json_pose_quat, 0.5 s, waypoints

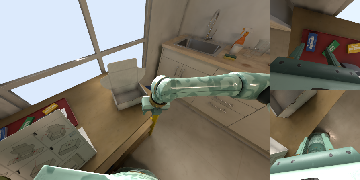R 388 -37 969, 13 14 -98, 19 -97 -11, 45. L 225 800 924, 20 22 -96, 74 -67 0, 71. Base. Camera 140 10 1388, 68 8 -73, 11 -99 0
{"right": {"position": [0.388, -0.037, 0.969], "rotation": [0.061, -0.991, -0.093, -0.072], "gripper": 0.045}, "left": {"position": [0.225, 0.800, 0.924], "rotation": [0.059, -0.903, -0.403, -0.137], "gripper": 0.071}, "base": [0.000, 0.000, 0.000]}

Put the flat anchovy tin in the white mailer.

{"right": {"position": [0.389, -0.038, 0.969]}, "left": {"position": [0.221, 0.809, 0.910], "rotation": [0.061, -0.902, -0.405, -0.138]}, "base": [0.000, 0.000, -0.001]}
